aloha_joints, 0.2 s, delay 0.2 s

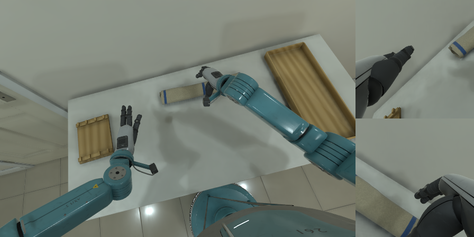R joints 39 0 -40 80 3 -65 46, 574 14 937, 12 25 -96, 99 1 12, 96, tips 20 -8 124, 21 105 124, 4 107 126. L joints 82 68 -122 122 -11 -54 108, 458 303 937, 34 1 -94, -94 0 -34, 29, tips 57 -103 74, 27 -144 97, 4 -151 106. Torso joints 389. Base. Camera 240 126 1542, 37 2 -93, -22 -97 -10
[1.430, 1.193, -2.128, 2.137, -0.197, -0.937, 1.884, 0.30, 0.057, -0.103, 0.074, 0.027, -0.144, 0.097, 0.004, -0.151, 0.106, 0.678, 0.003, -0.700, 1.400, 0.053, -1.135, 0.810, 1.00, 0.020, -0.008, 0.124, 0.021, 0.105, 0.124, 0.004, 0.107, 0.126, 0.389, 0.000, 0.000, 0.000]

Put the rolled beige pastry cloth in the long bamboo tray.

[1.430, 1.193, -2.128, 2.137, -0.197, -0.937, 1.885, 0.29, 0.055, -0.104, 0.074, 0.027, -0.144, 0.096, 0.004, -0.154, 0.101, 0.730, -0.023, -0.683, 1.262, 0.085, -1.079, 0.788, 0.86, 0.015, -0.002, 0.125, 0.021, 0.096, 0.125, 0.004, 0.097, 0.126, 0.389, 0.000, 0.000, 0.000]
